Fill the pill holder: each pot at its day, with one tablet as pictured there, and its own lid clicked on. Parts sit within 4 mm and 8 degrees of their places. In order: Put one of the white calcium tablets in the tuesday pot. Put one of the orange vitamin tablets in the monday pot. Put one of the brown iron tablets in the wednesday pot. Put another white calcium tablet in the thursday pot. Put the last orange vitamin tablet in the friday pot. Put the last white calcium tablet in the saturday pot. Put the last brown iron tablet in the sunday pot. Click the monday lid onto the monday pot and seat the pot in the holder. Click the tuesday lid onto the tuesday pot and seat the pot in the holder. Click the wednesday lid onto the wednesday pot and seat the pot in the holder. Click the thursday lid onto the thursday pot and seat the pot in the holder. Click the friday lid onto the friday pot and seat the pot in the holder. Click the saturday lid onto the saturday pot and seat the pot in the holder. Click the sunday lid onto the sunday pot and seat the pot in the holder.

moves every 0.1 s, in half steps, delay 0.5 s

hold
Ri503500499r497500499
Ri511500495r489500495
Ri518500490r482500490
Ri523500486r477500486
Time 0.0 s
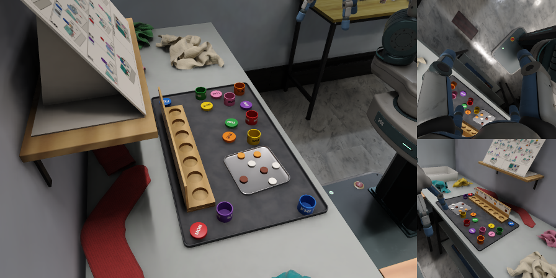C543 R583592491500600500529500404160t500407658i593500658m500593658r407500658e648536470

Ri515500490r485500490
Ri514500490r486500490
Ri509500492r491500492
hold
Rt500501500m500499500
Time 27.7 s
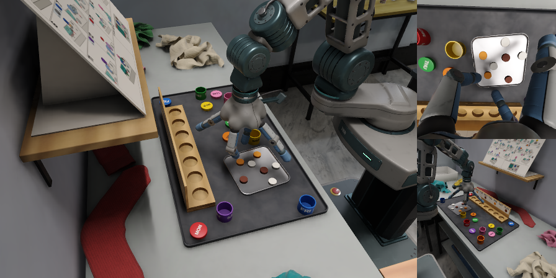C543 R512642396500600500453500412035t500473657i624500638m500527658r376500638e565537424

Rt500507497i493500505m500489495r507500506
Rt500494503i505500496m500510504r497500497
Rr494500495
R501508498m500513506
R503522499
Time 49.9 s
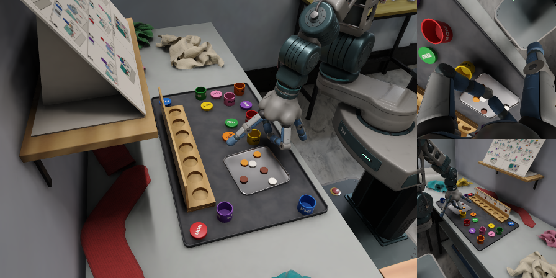C543 R532648410485599496527500404016t500483627i609500650m500518627r385500646e582536447

R480500608
R476500607502498501500
R476500607
R478504607i501500499
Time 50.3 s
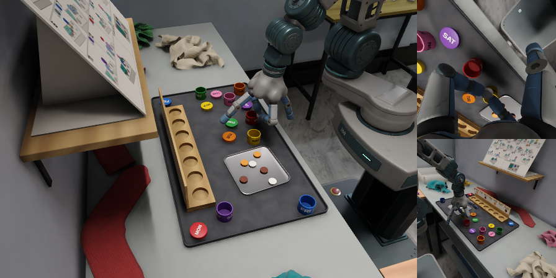C543 R527648433485599495528500404016t500483627i608500650m500517627r389500648e587536456

R478510603
R479516597
R484522573i499500500
R491526545
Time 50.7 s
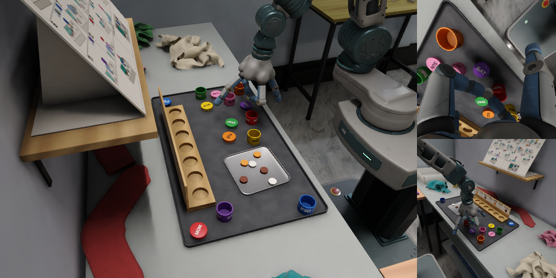C543 R522648456485599495529500404016t500483627i607500651m500517627r393500651e587537463

R495520520
R497512505
R500506500
R501502498500500500500
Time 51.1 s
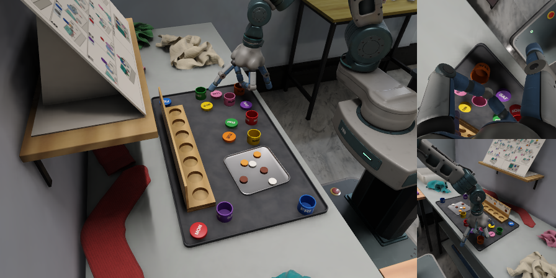C543 R518651477485599495529500404016t500483627i608500650m500517627r393500651e583540470

hold
hold
hold
R498500499500502500500m500499500
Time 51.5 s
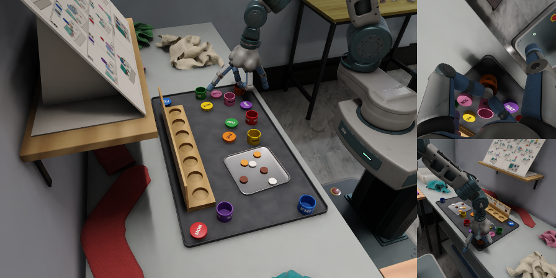C543 R517654481485599496529500404016t500483627i607500651m500517627r393500651e579542473

Rt500499500m500501500
R500500500t500496500m500503500
Rt500494500m500505500
R500498500t500493500i508500495m500507500r492500495
R501484498i513500491m500505500r488500492
R504470491i513500490r487500491
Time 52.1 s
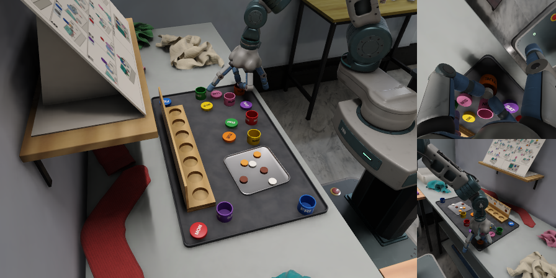C543 R517654481485599496528500404016t500483627i607500651m500518627r393500651e579542473

R516458468501500498500i509500493r490500492
R527456442502500496500i506500495
R537466420500500496500r496500496
R542482409501498494500i502500498
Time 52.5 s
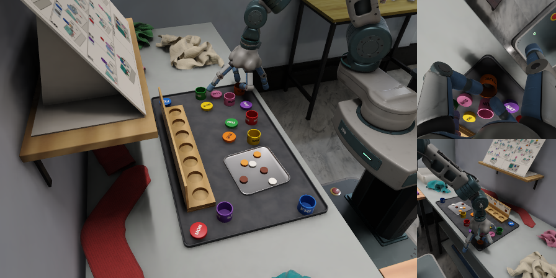C543 R517654481485599496528500404026t500477627i608500650m500522627r392500650e579542473

R543492408501498494500
R542498405501500494500i501500499
R544500406501500494500
R544500406
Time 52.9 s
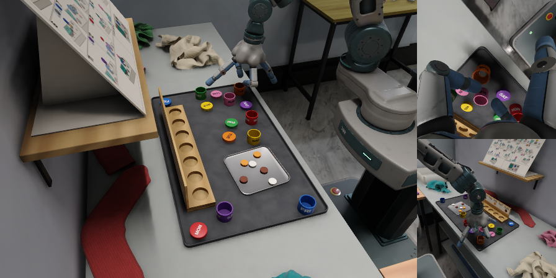C543 R520646475486599496528501404031t500474627i621500640m500525627r378500640e586538469

R544500406500498496500
R544502406501500494500
R544506406501500494500
R543512408501498494500e481504480
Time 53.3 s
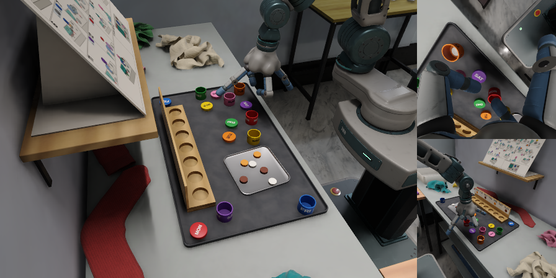C543 R529644455489599497528501404031t500474627i623500638m500525627r376500638e593536463

R540524415498498495500e473506469
R533536425498500495500e460502460
R526540452500500496500e462502459
R512536475
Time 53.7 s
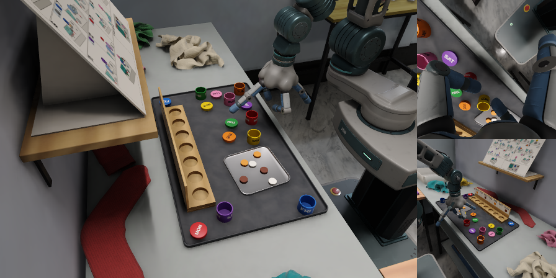C543 R539644435492600499528501404031t500474627i624500638m500525627r376500638e596535460

R504524491
R501512498
hold
R500502500
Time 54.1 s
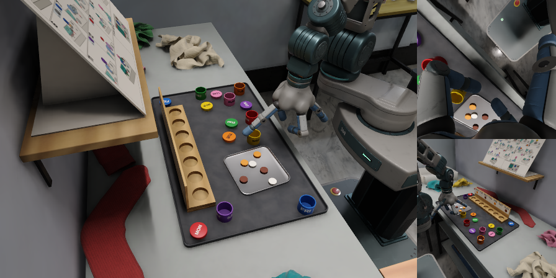C543 R547649417496600499528500404031t500474627i624500638m500525627r376500638e589536455

hold
hold
hold
R499506497
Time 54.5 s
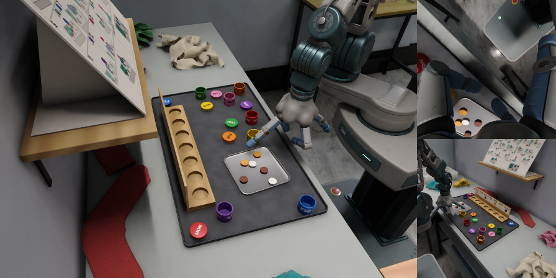C543 R549654414497600499529500404031t500474627i624500638m500525627r376500638e585536450

R499514497
R499522497
R501522498
R501516498
Re503506499
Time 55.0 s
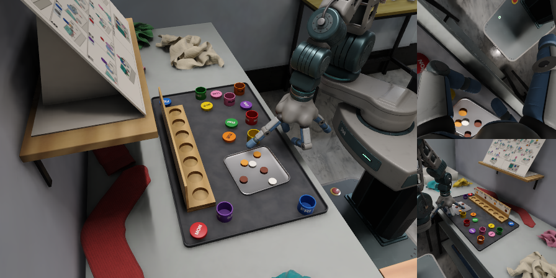C543 R549655414497600499529500404031t500474627i624500638m500525627r376500638e585536450

R504502500
R510500498
R513500491
R519500489
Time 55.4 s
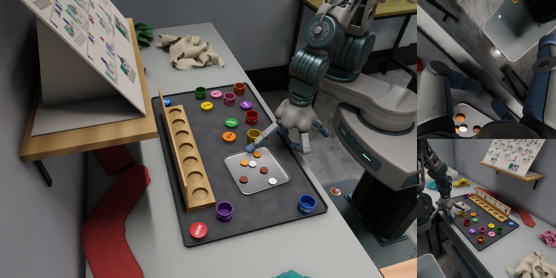C543 R549659413497600499529500404031t500474627i624500638m500525627r376500638e582537447

R525500490e516504503
R526500488e519506503
R525500490
R512500493
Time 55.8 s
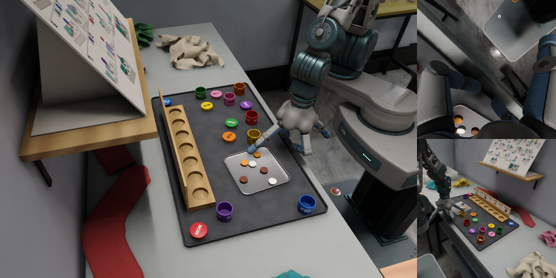C543 R550660413497600499529500404031t500474627i624500638m500525627r376500638e582538446

R504500497
hold
hold
hold
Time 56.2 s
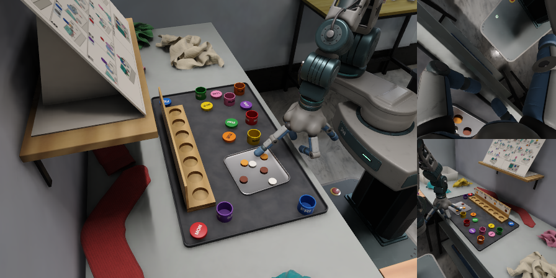C543 R556660411496600499529500404031t500474627i624500638m500525627r376500638e585538447

R503500484500516500500
R506500465500530500500
R506500456500538500500
R507500459500538500500
R510500458500538500500e499510475
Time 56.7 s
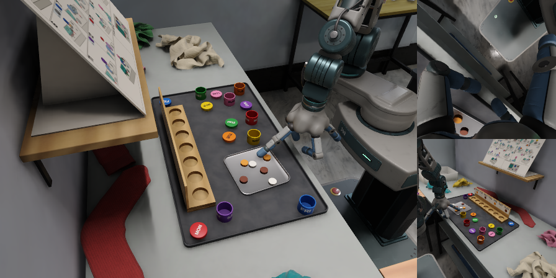C543 R557660410497600499529500404031t500474627i624500638m500525627r376500638e585538447

R510500458500534500500
R511500472500522500500
R509500487
R505498498
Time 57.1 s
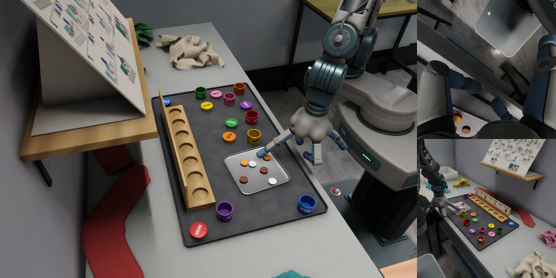C543 R558660404496600500511500401031t500474627i624500638m500525627r376500638e584539443

R502494501
R497482501500498504500
R491470500502494510500
R468464502500484513500
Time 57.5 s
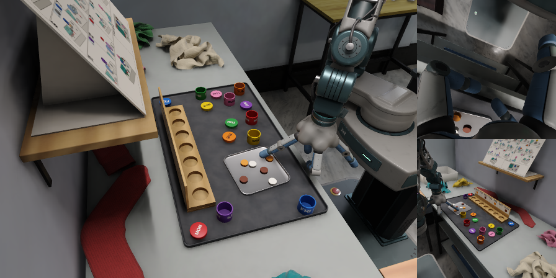C543 R560660396496600501487501401031t500474627i624500638m500525627r376500638e584540438

R440466504500474513500
R421478506501466512500
R412494506500464509500
R415514505500466504500
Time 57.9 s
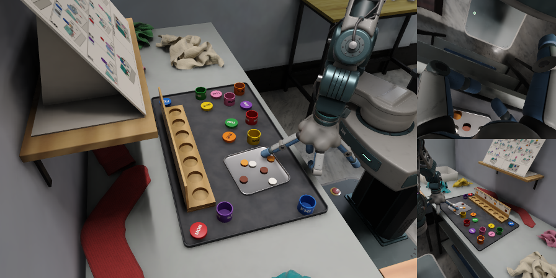C543 R560658396495600501487500401031t500474627i624500638m500525627r376500638e585540439

R427530504499468502500
R454538504499478502500
R479536503499488502500
R493524501
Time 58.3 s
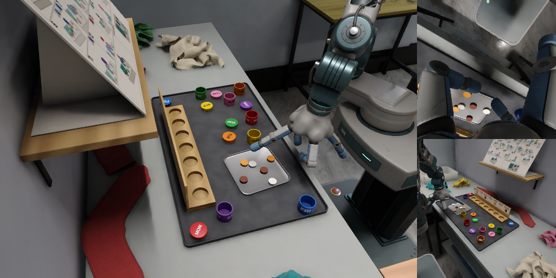C543 R549651397486599499505500400031t500474627i624500638m500525627r376500638e585538443

R498512499
hold
hold
hold
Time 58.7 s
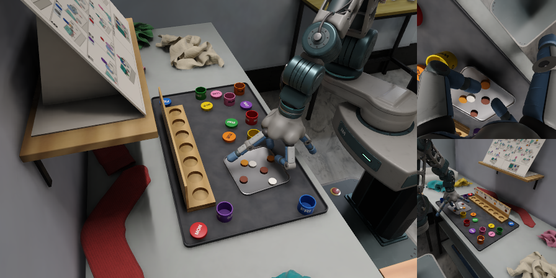C543 R534657398485599496527500404031t500474627i624500638m500525627r376500638e577541439

R501504503500516500500
R502508505500528500500
R502510505500522500500
R501510503
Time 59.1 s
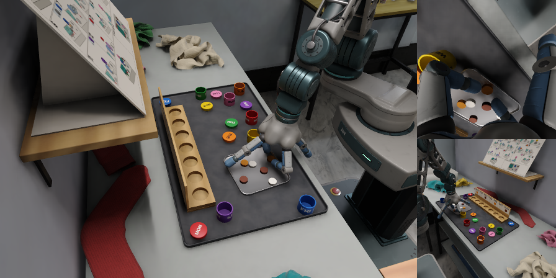C543 R533660398485599495529500404031t500474627i624500638m500525627r376500638e575542437

R500508500
hold
Rt500500501
Rm500501501
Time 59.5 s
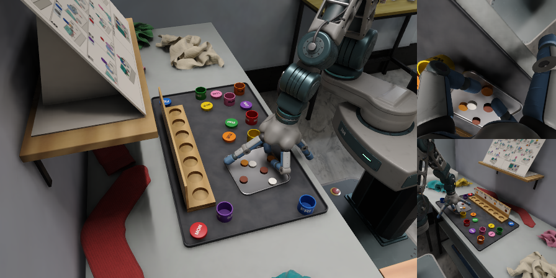C543 R533661398484599497519500402031t500474627i624500638m500525627r376500638e575542436

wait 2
Rt500504501m500496501
hold
R500502500t500504501m500496501
Rt500504501m500496501
Rt500504501m500496501
Rt500505500m500495500
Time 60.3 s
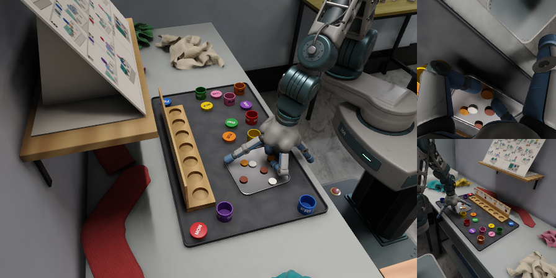C543 R533662398484599497515500401031t500475627i624500638m500525627r376500638e574542435

Rt500501500m500500501
Rt500500499i499500501m500499498r501500501
Ri496500503m500498498r504500504
Rt500501499i495500504r506500505
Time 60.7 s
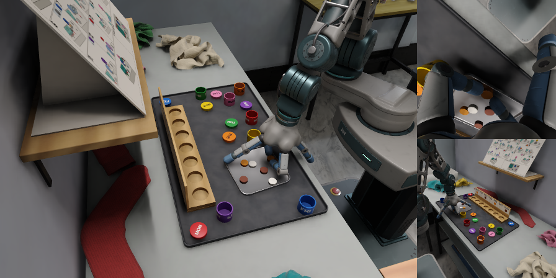C543 R533662398484599497515500401020t500480627i624500638m500520627r376500638e574542435

Ri495500505r506500505
Ri496500503r505500504
Ri494500505r506500505
Ri493500505r506500505
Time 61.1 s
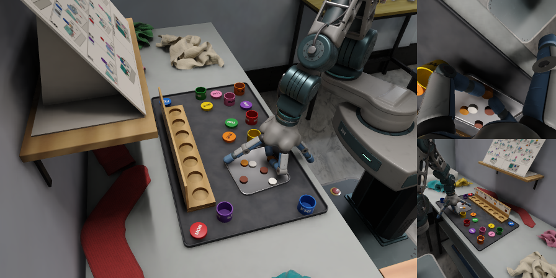C543 R533662398484599497515500401016t500483627i624500638m500518627r376500638e574542435

R498502499
R498504499i493500505r501500500
hold
hold
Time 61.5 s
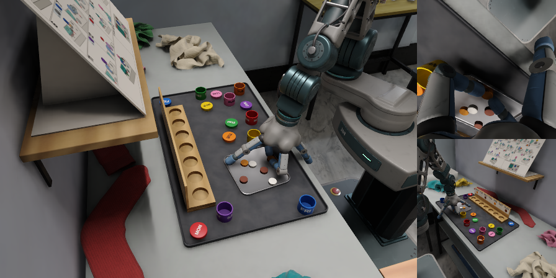C543 R533662398484599497515500401016t500483626i620500642m500518626r383500644e574542435

R498492499
R497480501
R497460505
R495444515i495500504r499500499
R490444542500496500500i496500503
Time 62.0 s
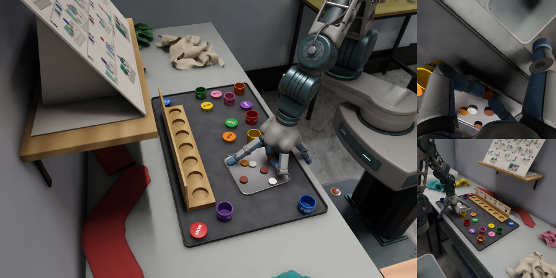C543 R534662398485599497515500401015t500483626i617500644m500518626r386500647e574542435

R483454570501490498500i496500503
R480474590501480498500
R479490597500472500500
R477500600502470501500
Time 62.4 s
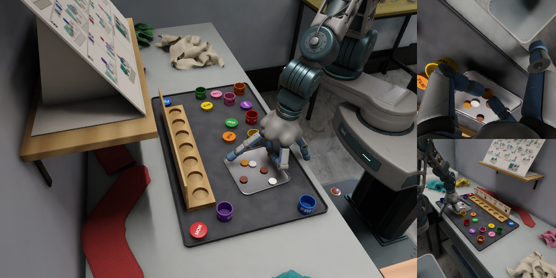C543 R533656399484599497515500401016t500483627i612500647m500518627r386500647e576541438

R477502600502470501500
R478510594500470500500
R482518582500472500500
R488524556502480501500
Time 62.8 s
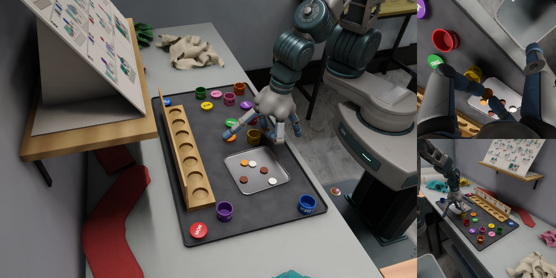C543 R530648415485599496526500403016t500483627i608500650m500518627r385500646e583538450

R494528530502490501500
R499522511
R498512504
R500504500500500500500
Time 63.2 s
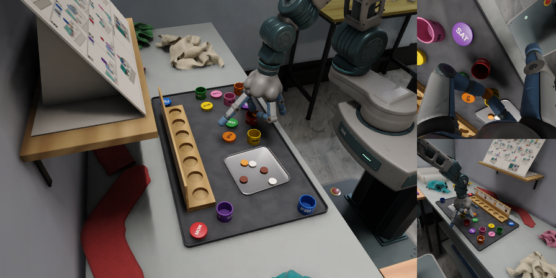C543 R525649435486599492546499411016t500483627i608500651m500518627r385500646e586538457

hold
hold
hold
Rm500499500
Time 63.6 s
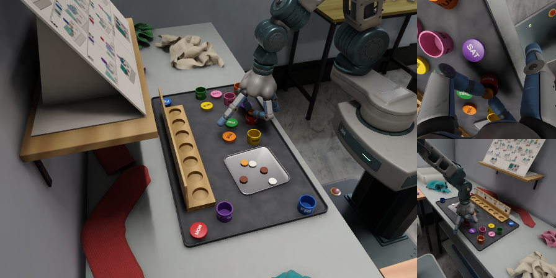C543 R524654441487599492553500415016t500483627i608500651m500518627r385500646e582539459

R500500500500498500500t500499500m500499500
Rt500498500m500502500
Rt500495500m500504499
Rt500493500i505500497m500507500r497500498
R501498498i510500493r494500495
R507490490i512500491r494500495
